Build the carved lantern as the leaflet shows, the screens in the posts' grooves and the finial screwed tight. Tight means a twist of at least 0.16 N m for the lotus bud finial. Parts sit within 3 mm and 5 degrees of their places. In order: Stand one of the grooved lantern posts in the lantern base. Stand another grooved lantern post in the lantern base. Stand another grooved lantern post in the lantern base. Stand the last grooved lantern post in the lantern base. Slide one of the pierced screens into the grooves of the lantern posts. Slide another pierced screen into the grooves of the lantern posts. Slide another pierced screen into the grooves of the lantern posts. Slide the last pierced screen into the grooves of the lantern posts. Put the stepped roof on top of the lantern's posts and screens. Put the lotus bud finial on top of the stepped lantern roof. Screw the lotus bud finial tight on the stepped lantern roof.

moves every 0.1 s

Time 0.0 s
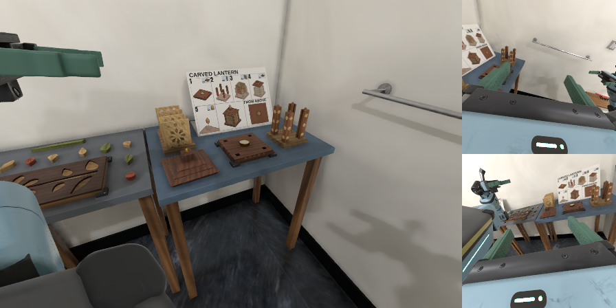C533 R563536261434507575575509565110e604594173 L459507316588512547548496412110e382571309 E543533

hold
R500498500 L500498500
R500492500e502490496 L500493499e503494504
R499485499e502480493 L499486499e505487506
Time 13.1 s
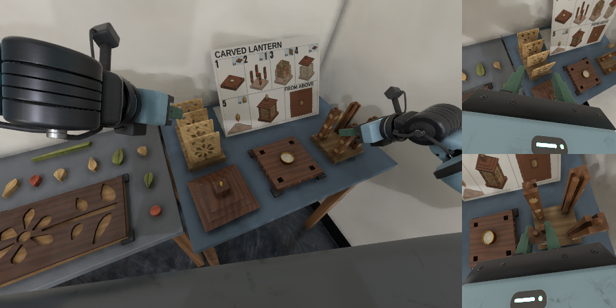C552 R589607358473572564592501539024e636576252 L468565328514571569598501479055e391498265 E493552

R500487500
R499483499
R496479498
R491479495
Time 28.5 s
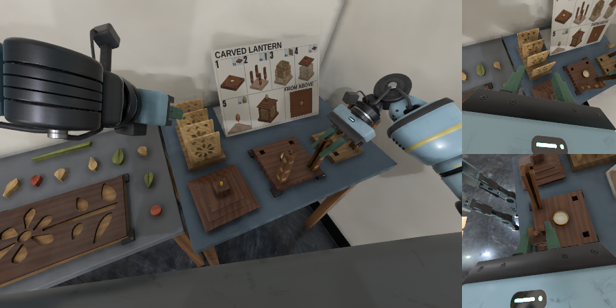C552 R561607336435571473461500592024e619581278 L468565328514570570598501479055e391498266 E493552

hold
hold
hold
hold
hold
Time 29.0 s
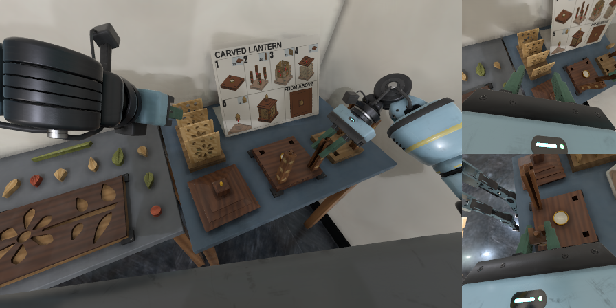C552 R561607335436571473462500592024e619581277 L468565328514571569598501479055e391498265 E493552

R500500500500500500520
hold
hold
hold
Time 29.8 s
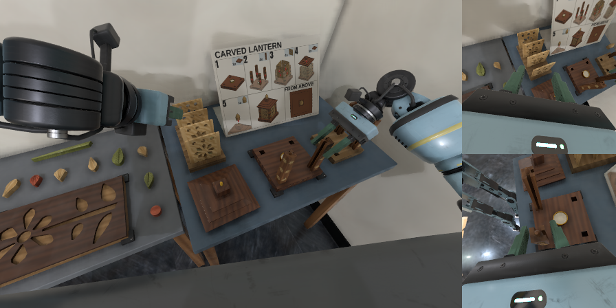C552 R562604335436571473462501592044e619580278 L468565328514571569598501479055e391498265 E493552

R505479502500501500500
R507475503e507485503
R509475504500503500511e510481501
R511479505500507500500
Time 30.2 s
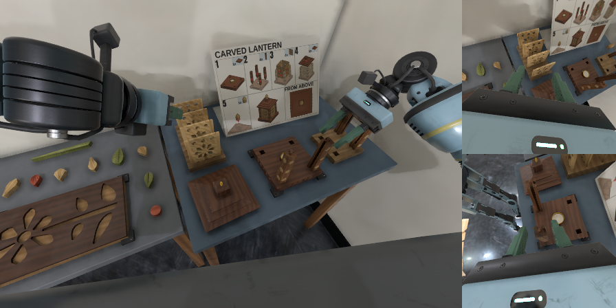C552 R565594337435572476465500594055e622574279 L468565328514570570598501479055e391498265 E493552

R513485505500510500500
R516493506500514501500
R518497507500517501500
R519498507500518500500
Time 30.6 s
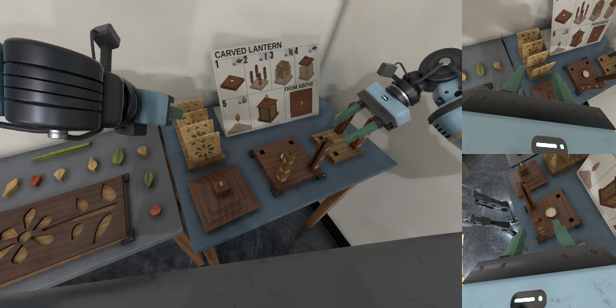C552 R572591340430571490486500599055e628571273 L468565328514571569598501479055e391498265 E493552

R518498507500519500500
R518499507500519500500
R519499507501519500500
R520499507501519500500
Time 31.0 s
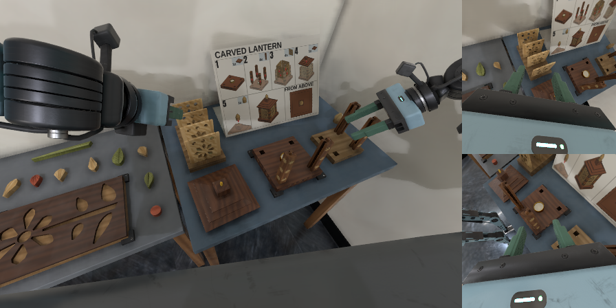C552 R580590343430571511515500599055e635568264 L468565328514571569598501479055e391498265 E493552

R520499507500519501500
R520499507500519501500
R520499508500519500500
R520498507500519500500
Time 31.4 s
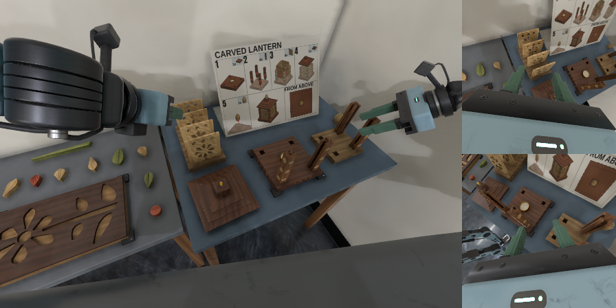C552 R589590346436570530542500591055e640562256 L468565328514571569598501479055e391498265 E493552

R521499507500519500500
R521499507501519500500
R521499507501518500500
R521499506500518500500
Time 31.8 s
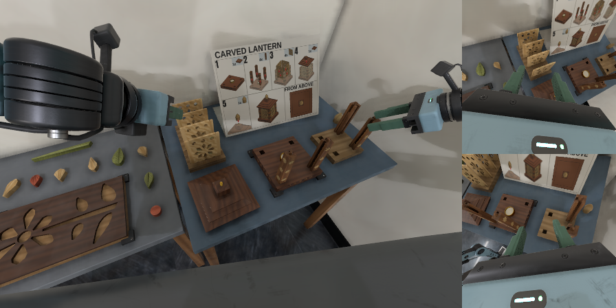C552 R598590349446570547566500575055e645552248 L468565328514571570598501479055e391498265 E493552

R521498506500519500500
R521498506500519500500
R521499506500519501500
R521501506500518501500
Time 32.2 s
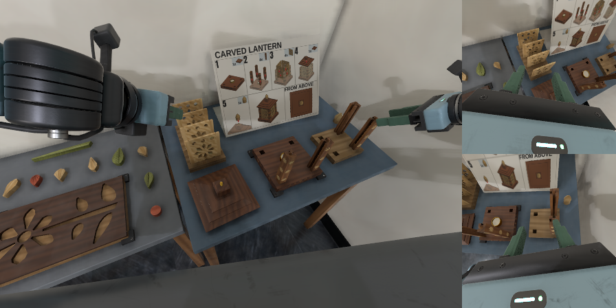C552 R607589351461570560584501554055e646537245 L468565328514571570598501479055e391498265 E493552

R519504507500516500500
R513509507501513500500
R508514507501509500500
R504517507500505500500
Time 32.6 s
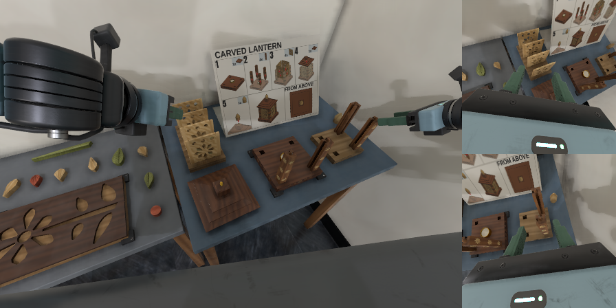C552 R612594354471569566592501539055e646535245 L468565328514571569598501479055e391498265 E493552

R501517506
R499514504
R499509503
hold
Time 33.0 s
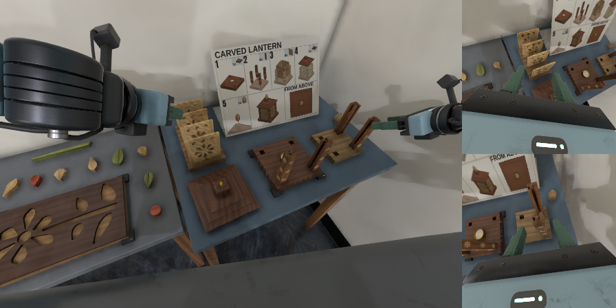C552 R612599356471569566592502538055e646547246 L468565328514571569598501479055e391498265 E493552

hold
R499502502500500499489
R498505504
R497508507
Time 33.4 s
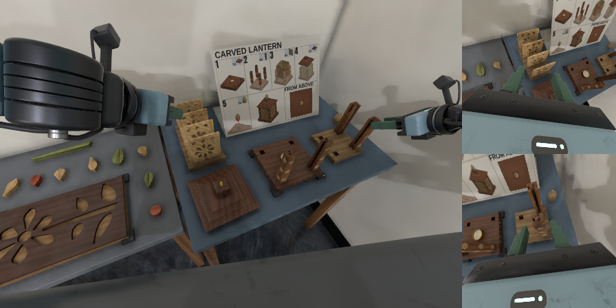C552 R611600357472569566592501538044e645551246 L468565328514571569598501479055e391498265 E493552

R496510509
R495512511
R495512512
R495512512499500500500
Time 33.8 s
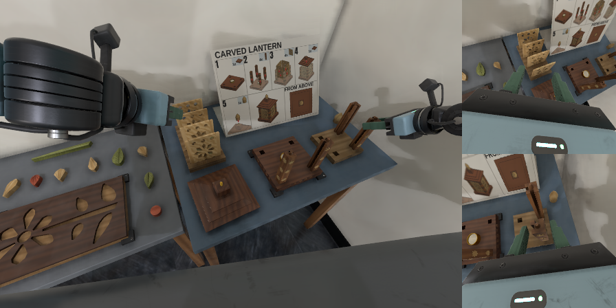C552 R609605362472570566592501538044e642563250 L468565328514571569598501479055e391498265 E493552

R495511510
R497509508
R499506505
R499502503
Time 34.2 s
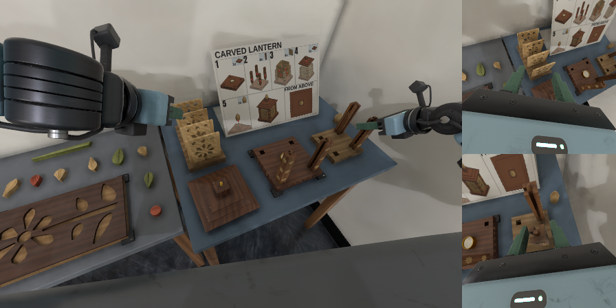C552 R608608366472570566592501538044e639569253 L468565328514571569598501479055e391498265 E493552

hold
hold
R500500499500500500460
R500500500500500500460
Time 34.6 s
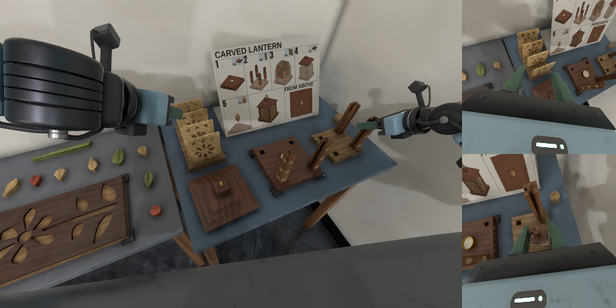C552 R608608366472570566592501538028e639569254 L468565328514571569598501479055e391498265 E493552

R500500500500500500465
hold
hold
R500498500
R500494500
